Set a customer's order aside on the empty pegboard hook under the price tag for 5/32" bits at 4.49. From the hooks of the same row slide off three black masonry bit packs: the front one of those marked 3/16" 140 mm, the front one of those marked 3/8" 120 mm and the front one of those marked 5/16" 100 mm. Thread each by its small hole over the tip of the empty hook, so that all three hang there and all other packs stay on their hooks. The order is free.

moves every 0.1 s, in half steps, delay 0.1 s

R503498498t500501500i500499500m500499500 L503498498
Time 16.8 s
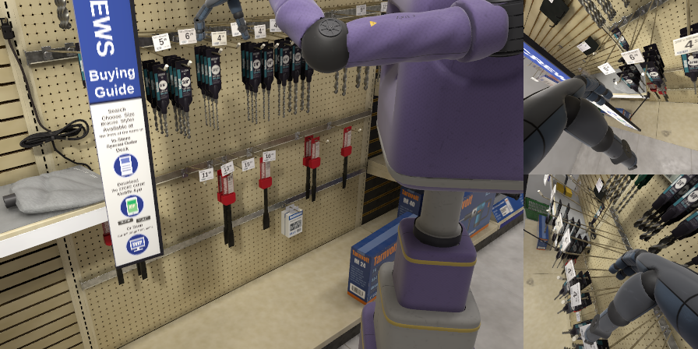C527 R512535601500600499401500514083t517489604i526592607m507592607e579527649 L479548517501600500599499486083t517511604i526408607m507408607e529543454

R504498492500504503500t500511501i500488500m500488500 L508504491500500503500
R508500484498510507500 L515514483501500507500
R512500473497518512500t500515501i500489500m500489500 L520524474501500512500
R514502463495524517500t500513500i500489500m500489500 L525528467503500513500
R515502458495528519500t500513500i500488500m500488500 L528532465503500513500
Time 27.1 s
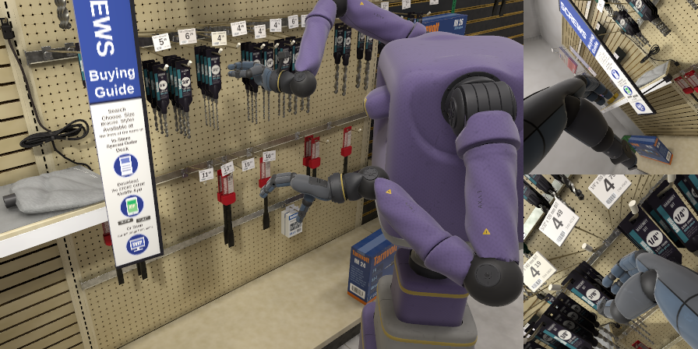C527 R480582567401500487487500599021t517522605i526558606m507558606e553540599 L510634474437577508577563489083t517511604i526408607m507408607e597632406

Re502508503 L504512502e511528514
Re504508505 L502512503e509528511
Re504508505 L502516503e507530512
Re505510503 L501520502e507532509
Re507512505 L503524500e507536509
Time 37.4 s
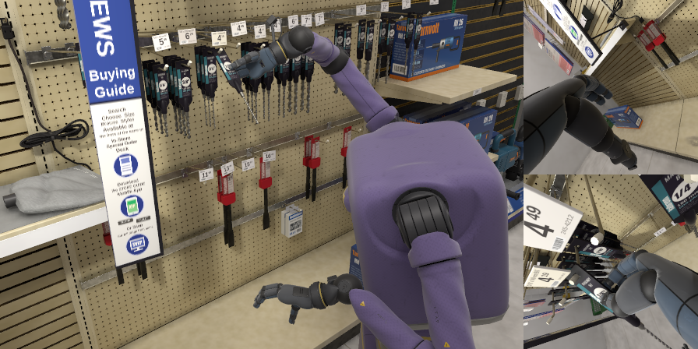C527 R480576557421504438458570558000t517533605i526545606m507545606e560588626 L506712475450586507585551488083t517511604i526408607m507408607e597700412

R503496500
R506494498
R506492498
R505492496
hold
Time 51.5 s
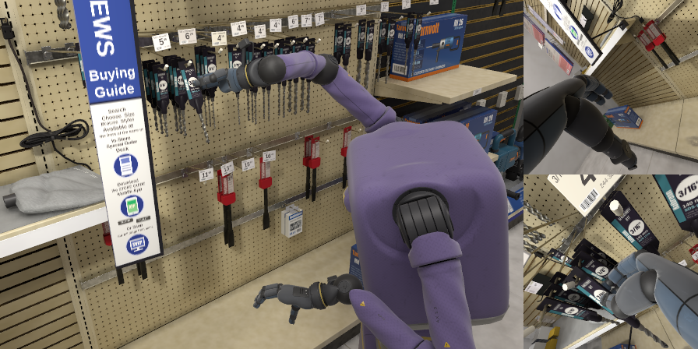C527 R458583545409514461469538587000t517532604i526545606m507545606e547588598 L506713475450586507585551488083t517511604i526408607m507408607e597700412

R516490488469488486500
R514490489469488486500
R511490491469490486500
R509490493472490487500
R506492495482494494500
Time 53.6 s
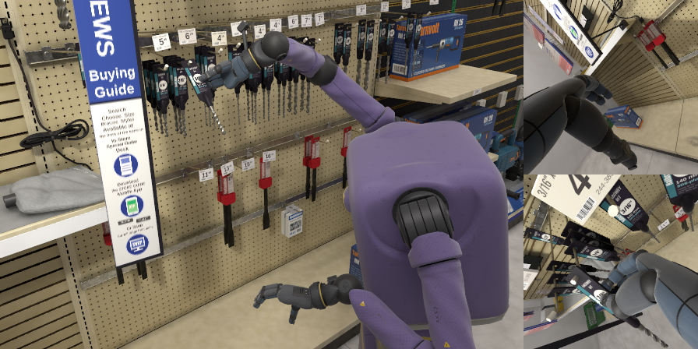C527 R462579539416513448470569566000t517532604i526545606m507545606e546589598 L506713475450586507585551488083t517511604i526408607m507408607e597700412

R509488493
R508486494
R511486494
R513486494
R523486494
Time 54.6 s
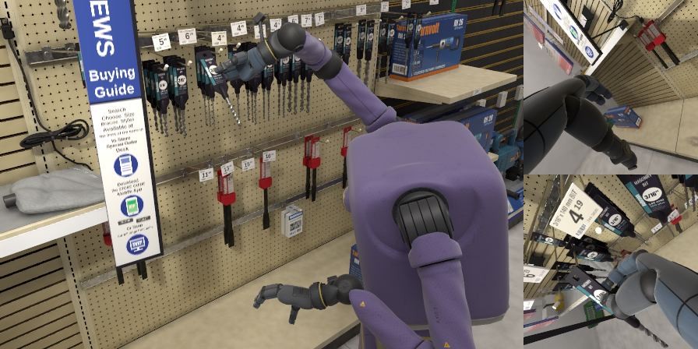C527 R476573543415513448470569566000t517532604i526545606m507545606e553585609 L506713475450586507585551488083t517511604i526408607m507408607e597700412

R577484572
R571486567
R557488559
R541490552e530506545
R524494537e522504531
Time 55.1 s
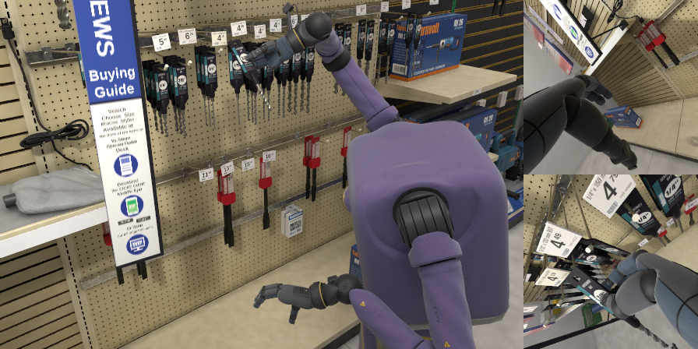C527 R493570561416513448470569565000t517532604i526545606m507545606e563586626 L506713475450586507585551488083t517511604i526408607m507408607e597700412

R511496524
R504498512
hold
hold
hold
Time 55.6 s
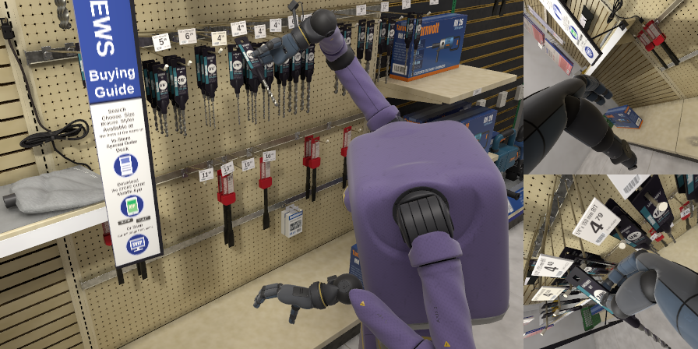C527 R495570566416513448470569566000t517532604i526545606m507545606e564586629 L506713475450586507585551488083t517511604i526408607m507408607e597700413

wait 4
R498500504
R493502511500502503500
R493504513
R497504510500500500500
R499504506m500490495
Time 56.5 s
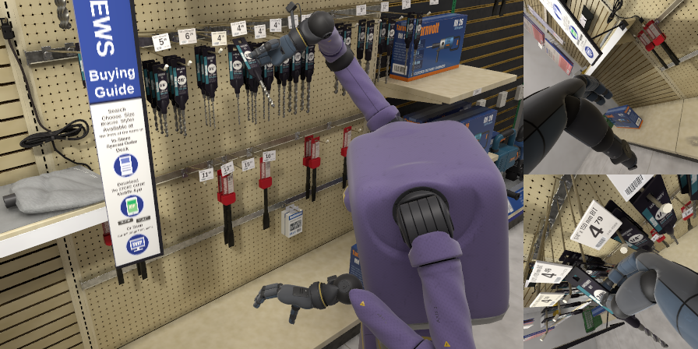C527 R493571568415512449470569566000t517532604i526545606m507545606e564588630 L506713475450586507585551488083t517511604i526408607m507408607e597700413

R500502503
R500502503
R501502504
hold
hold
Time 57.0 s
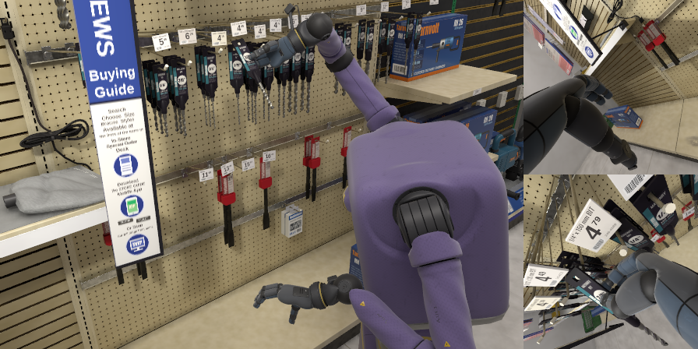C527 R493572568415513448470569566000t517532604i526544606m507544606e564588631 L506713475450586507585551488083t517511604i526408607m507408607e597700413

hold
hold
hold
R502500503
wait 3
R504494499
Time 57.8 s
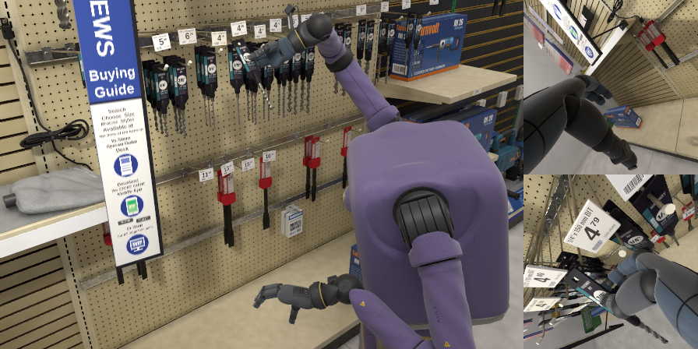C527 R493573569415513448470569566000t517532604i526544606m507544606e564589631 L506713475450586507585551488083t517511604i526408607m507408607e597700413

R508492497
hold
hold
R502498503
R501500504
R501502504
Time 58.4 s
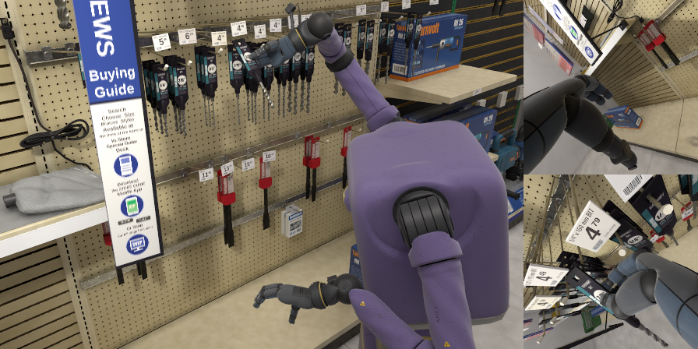C527 R493572569415513449470569566000t517532604i526544606m507544606e564589631 L506713475450586507585551488083t517511604i526408607m507408607e597700413

R500502503
hold
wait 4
R504496499
hold
hold
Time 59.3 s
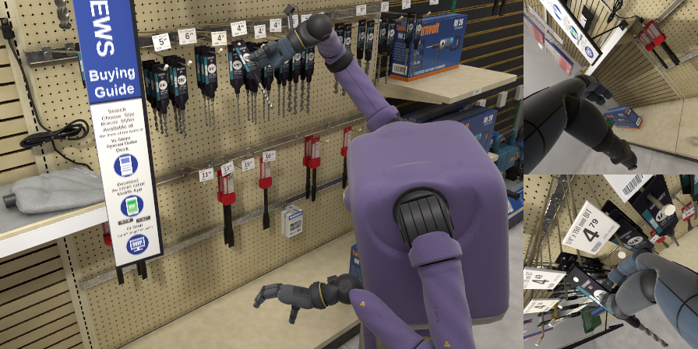C527 R493573569415513449470569566000t517532604i526544606m507544606e564589631 L506713475450586507585551488083t517511604i526408607m507408607e597700413

hold
R501500502499500498500
R498504504
R496506508499500498500
R497508510500500500500
R496508511511506504500
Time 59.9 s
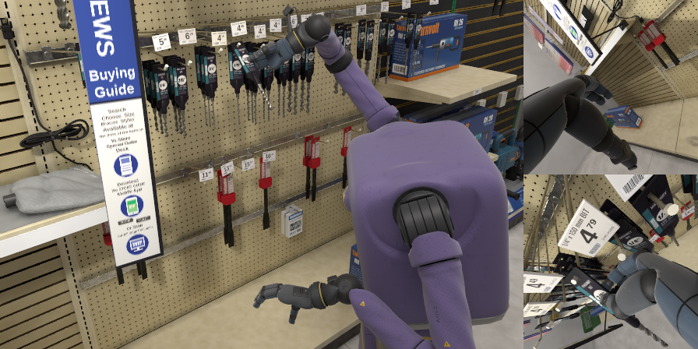C527 R492575570415513448471570565000t517532604i526544606m507544606e564590632 L506713475450586507585551488083t517511604i526408607m507408607e597700413

R494508512523512507500
R496506508529516505500
R498504507531520504500
R497502505531522506500
R497500505529520508500
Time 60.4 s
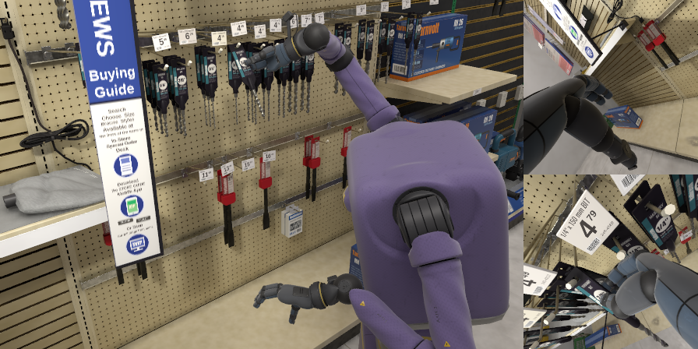C527 R490577573408519466480549585000t517532604i526544606m507544606e564586628 L506713475450586507585551488083t517511604i526408607m507408607e597700413

R497502505529522508500t505524489m500489494
R496502508529522510500
R495502507527522512500
R495502507527522512500
R495502507527520515500
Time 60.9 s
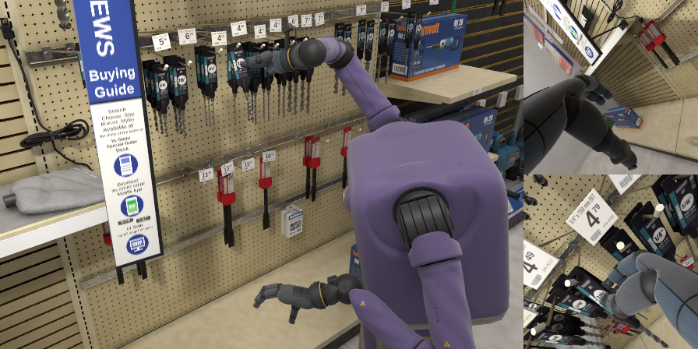C527 R487578575402516491495524597000t517532605i526544606m507544606e562582620 L506713475450586507585551488083t517511604i526408607m507408607e597700413

R493502508525520516500
R493504511526520517500e495492474
R495504509526516517500t503519492i500488493m500492495
R497500505516508510500t501507498i500496498m500497499
R501498502505504503500t500499500i500501500m500501500
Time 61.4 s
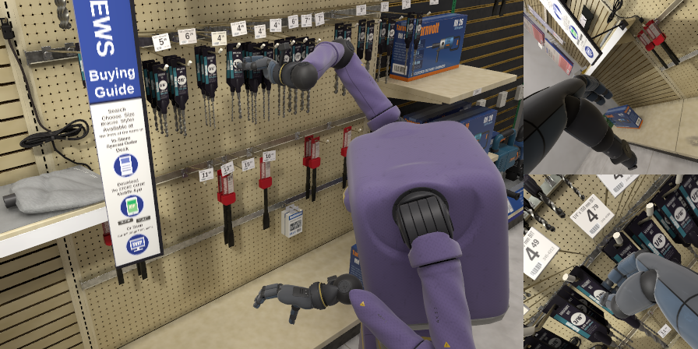C527 R485579578400503508508502600000t517531605i526545606m507545606e561581614 L506713475450586507585551488083t517511604i526408607m507408607e597700413

R503498500t500497500i500503500m500503500
Rt500495500i500505500m500505500
Rt500490500i500513500m500512500
Rt500493500
Rt500496500i500507500
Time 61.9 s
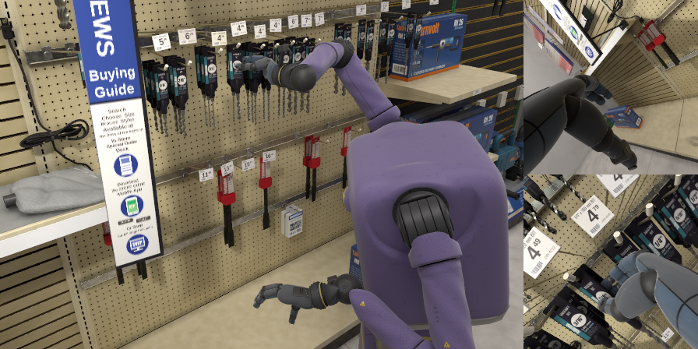C527 R485579578400502508508502600018t517522605i526556606m507556606e561580614 L506713475450586507585551488083t517511604i526408607m507408607e597700413

hold
Rt500500501
R503498498
R508498494
R517496492
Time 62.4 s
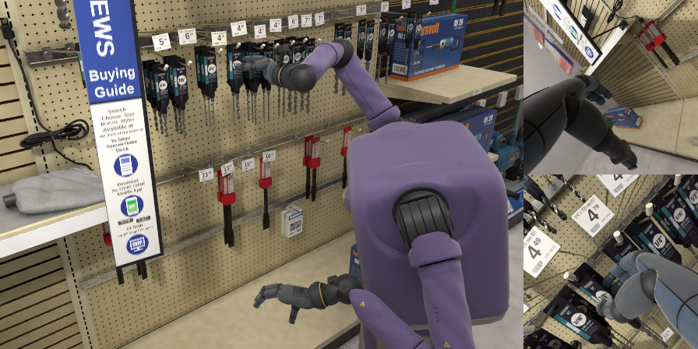C527 R485579577400502508508502600021t517521606i526558606m507558606e561580613 L506713475450586507585551488083t517511604i526408607m507408607e597700412

R527496492
R537496489
R540498476
R533504451500498500500
R509506431500494500500
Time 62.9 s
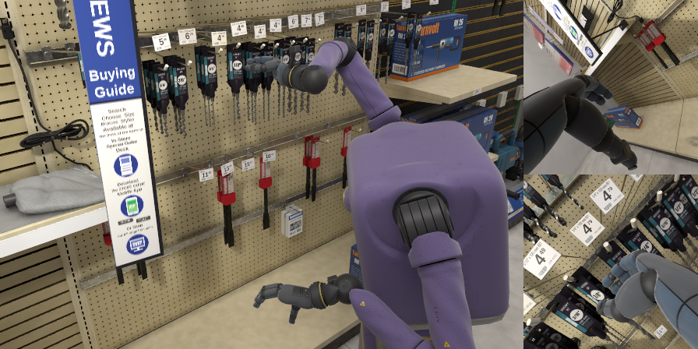C527 R494580571400502508508502600021t517522606i526558606m507558606e562578610 L506712475450586507585551488083t517511604i526408607m507408607e597700413

R473506427501486502500
R441506432501480502500
R424504440501476502500
R421502442501474502500
R421502445501472502500
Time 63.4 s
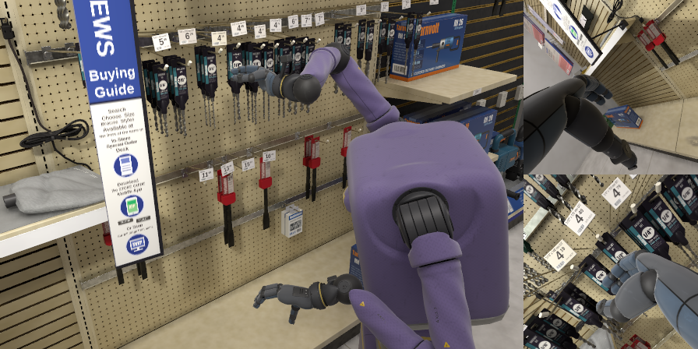C527 R478582552401502490490501599021t517522606i526558606m507558606e553582599 L506713475450586507585551488083t517511604i526408607m507408607e597700413

R421502445501472502500
R423502444501474502500
R427502450501476502500
R434500465501482502500
R445498482500488503500
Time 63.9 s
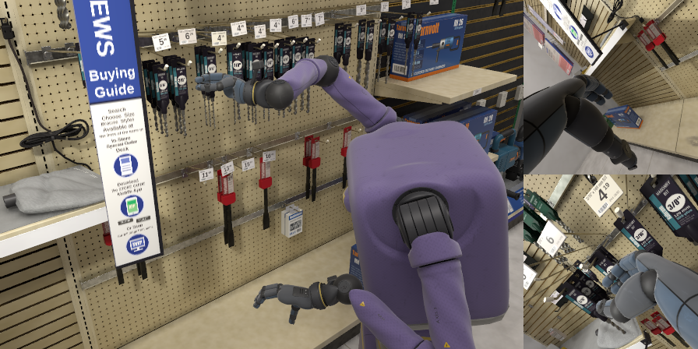C527 R458583537405501469469500595021t517522606i526558606m507558606e545589590 L506713475450586507585551488083t517511604i526408607m507408607e597700413

R459498494
R474498500
R490496503
hold
hold
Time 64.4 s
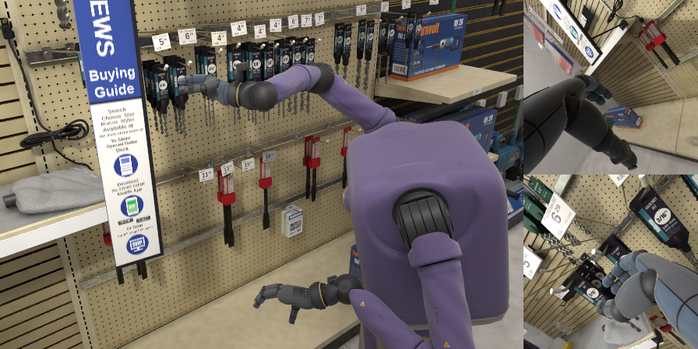C527 R451583536406500467467500594021t517522606i526558606m507558606e542592587 L506713475450586507585551488083t517511604i526408607m507408607e597700412

hold
hold
hold
R504498505
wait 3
R485498507e483522498
R467500510e474534493
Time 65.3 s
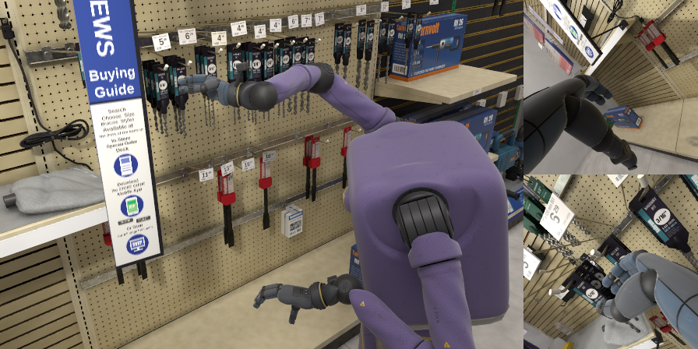C527 R450583537406500467467500594021t517522606i526558606m507558606e541594587 L506712475450586507585551488083t517511604i526408607m507408607e597700412

R465504507e476536489
R473500501e482528484
R480496498e485524481
R486494496e489518480
R488498494e489520480
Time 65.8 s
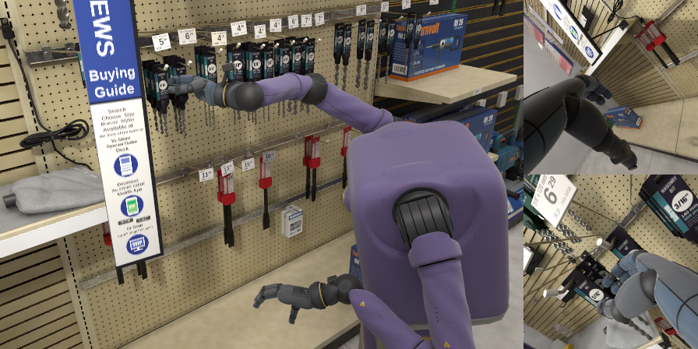C527 R442584537406500467467500594021t517522606i526558606m507558606e537600584 L506713475450586507585551488083t517511604i526408607m507408607e597700413

R489496496t500506500i500496501m500496501e495512481
R493498498
R497496500t500506499i500496500m500496500
Rt500506500i500494500m500494500
Ri500494500m500494500
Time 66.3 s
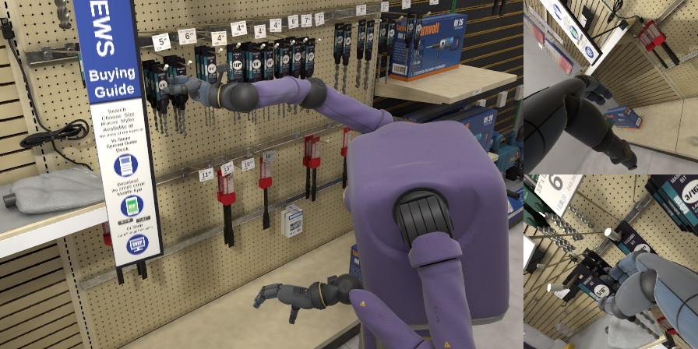C527 R439583536406500467467500594009t517528606i526553607m507553607e537602581 L506713475450586507585551488083t517511604i526408607m507408607e597700413

Rt500504500i500495500m500495500
R504498502t500505500i500494500m500494500
Rt500506500i500499500m500495500
Rt501511496i500494497m500497498
Rt502521490i500487492m500493496
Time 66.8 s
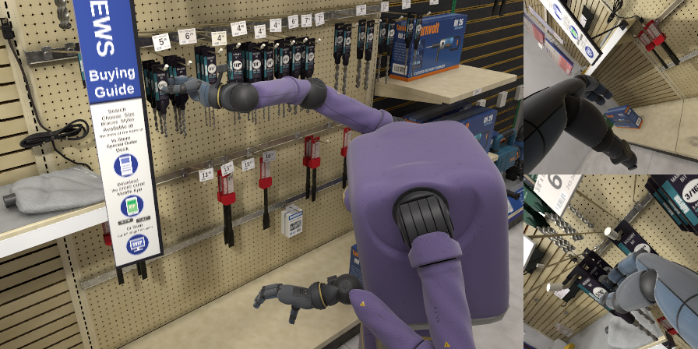C527 R439583536406500467467500594000t517533606i526548607m507548607e537602581 L506713475450586507585551488083t517511604i526408607m507408607e597700413

Rt503528485i500481488m500490494
Rt503526486i500482489
Rt503527486i500481489m500489495
R506496501
R509496495495500494500
R514492489487498487500
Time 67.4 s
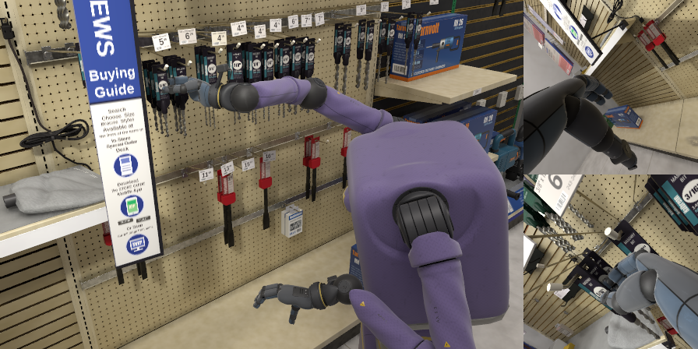C527 R440583535406501467467502594000t517534605i526547606m507547606e537601580 L506713475450586507585551488083t517511604i526408607m507408607e597700413

R520490484480496485500
R522490483476498483500
R520490484475498481500
R519488482474498483500
R519488485474498483500
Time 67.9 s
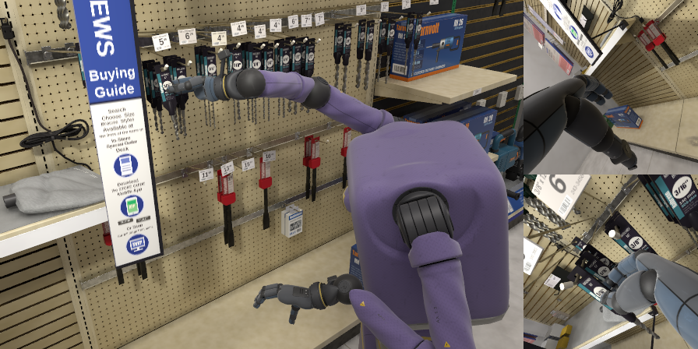C527 R444582530407509463467527590000t517534605i526547606m507547606e539599575 L506713475450586507585551488083t517511604i526408607m507408607e597700413

R519490485474498483500e514486469
R519488485474498483500
R519486485475498484500
R516488488475496484500
R514488489473494485500
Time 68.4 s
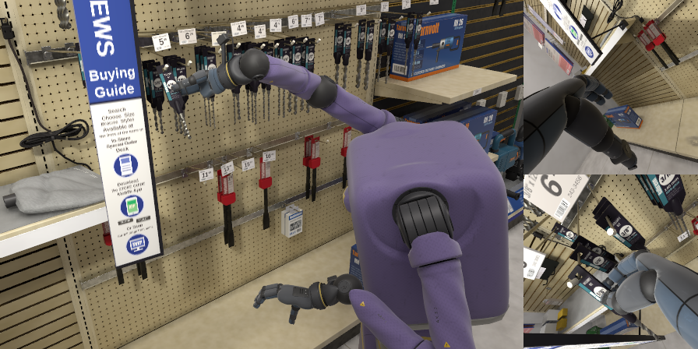C527 R448580525411515458471553580000t517534605i526547606m507547606e542597567 L506713475450586507585551488083t517511604i526408607m507408607e597700413

R512488493473492488500
R510490497476492489500
R507494502484496492500
R506496501
hold
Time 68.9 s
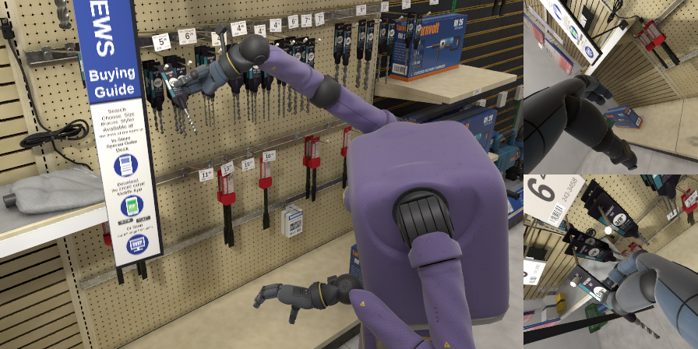C527 R449578523414515451473568568000t517534605i526547606m507547606e544596565 L506713475450586507585551488083t517511604i526408607m507408607e597700413

hold
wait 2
R505498503
hold
R505500503
hold
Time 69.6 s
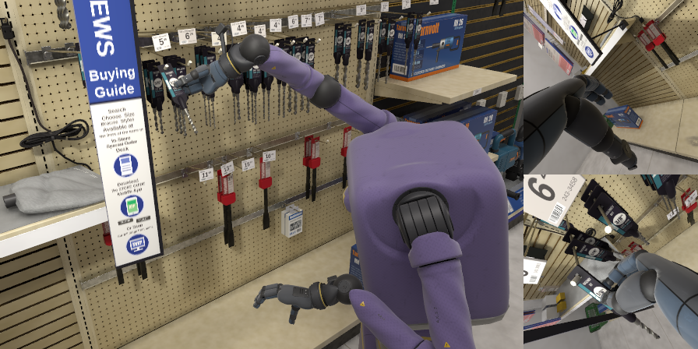C527 R450578523414515451473568568000t517534605i526547606m507547606e544596566 L506713475450586507585551488083t517511604i526408607m507408607e597700413

hold
hold
R504498505497498500500
R501500504
R502498503
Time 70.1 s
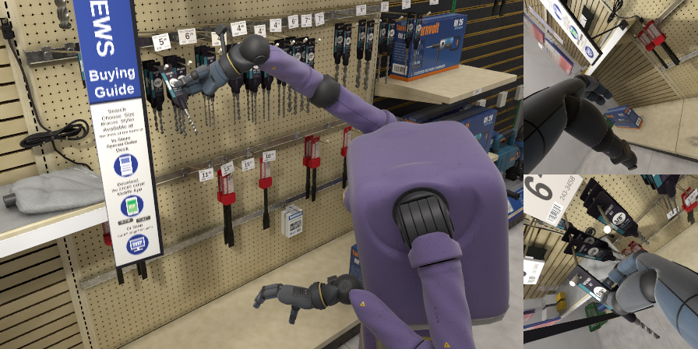C527 R449579523414514451473569567000t517534605i526547606m507547606e543596567 L506713475450586507585551488083t517511604i526408607m507408607e597700413

hold
R507494499
R507494499
R507492499
R507492499
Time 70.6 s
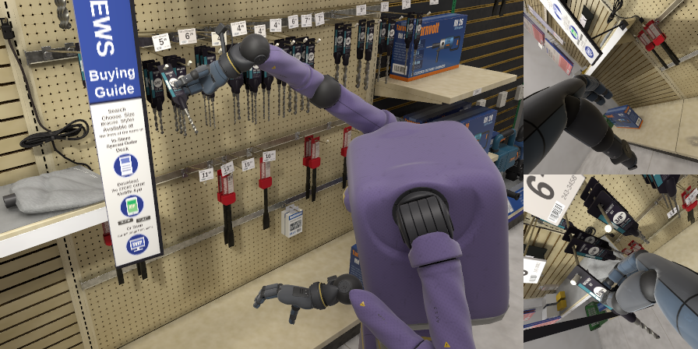C527 R450578523414514450473569567000t517534605i526547606m507547606e544596565 L506713475450586507585551488083t517511604i526408607m507408607e597700413

hold
hold
hold
R507494499
R510490497
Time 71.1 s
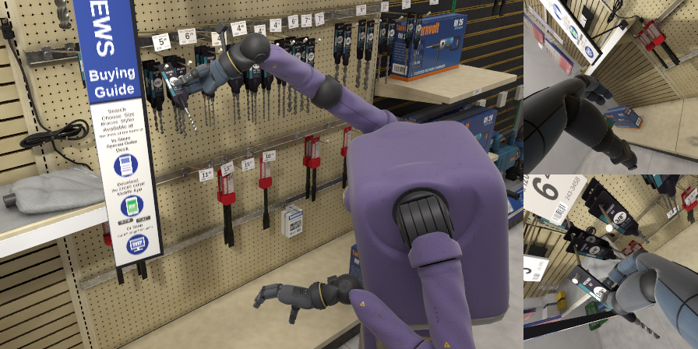C527 R450577522414514450473569567000t517534605i526547606m507547606e545596563 L506713475450586507585551488083t517511604i526408607m507408607e597700413

R511488494
R511488494
R513488494
R516488498
R523488497e503482520
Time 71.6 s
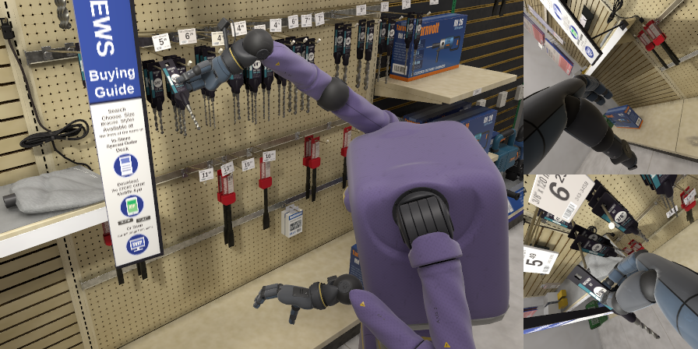C527 R452575520414514450473569567000t517534605i526547606m507547606e549595557 L506713474450586507585551488083t517511604i526408607m507408607e597700413

R532490498e500470551
R538496516e498462581
R539498533499500498500
R537496540
R547494547
